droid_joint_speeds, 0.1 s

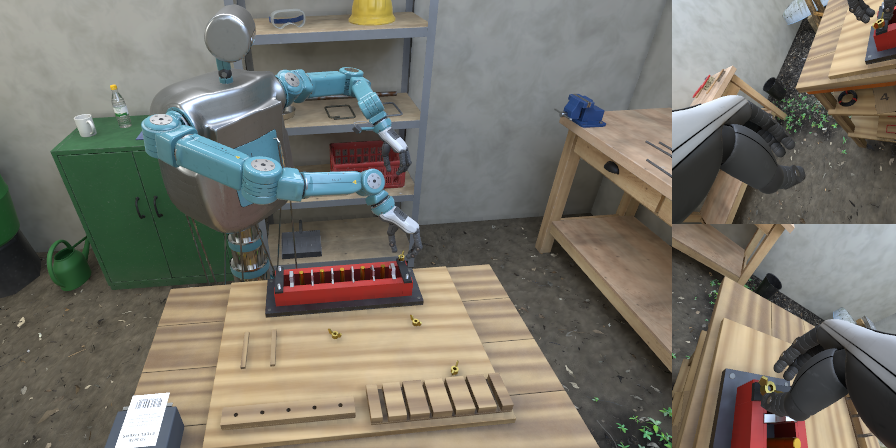R joints 81 -4 -95 52 49 -59 58, 611 44 978, 1 -5 -100, 98 17 0, 29, tips 15 24 124, 21 67 125, 4 68 125. L joints 48 80 -51 131 52 -66 54, 421 331 1056, 0 0 -100, -100 0 0, 23, tips 15 -28 124, 22 -66 125, 5 -67 125. Torso joints 394. Base. Camera 1027 -831 1716, -49 67 -56, 82 58 -3

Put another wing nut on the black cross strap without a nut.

[0.22, 0.08, 0.17, 0.21, 0.12, -0.28, -0.08, 0.68, 0.000, 0.000, 0.000, 0.000, 0.000, 0.000, 0.000, 0.000, 0.000, 0.00, 0.00, 0.00, 0.00, 0.00, 0.00, 0.00, 0.75, 0.000, 0.000, 0.000, 0.000, 0.000, 0.000, 0.000, 0.000, 0.000, 0.000, 0.000, 0.000, 0.00]
